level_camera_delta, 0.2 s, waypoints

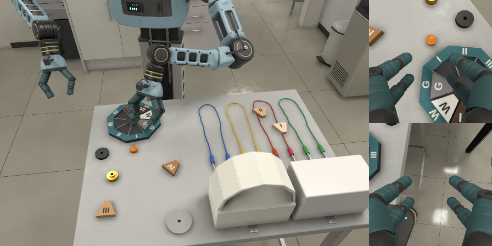R -460 676 825, 14 83 -55, -97 0 -23, 52, tips 19 -34 131, 19 34 131, -19 34 131, -19 -34 131. L -147 701 714, -26 81 -53, -90 0 43, 52, tips 19 34 131, 19 -34 131, -19 -34 131, -19 34 131. Base. Camera 786, -1 71 70, 100 1 0

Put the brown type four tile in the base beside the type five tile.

R500500500500500500501t500500500i500501500m500500500r500500500 L519500473499474500501t500500500i500500500m500500500r500500500 B500500500
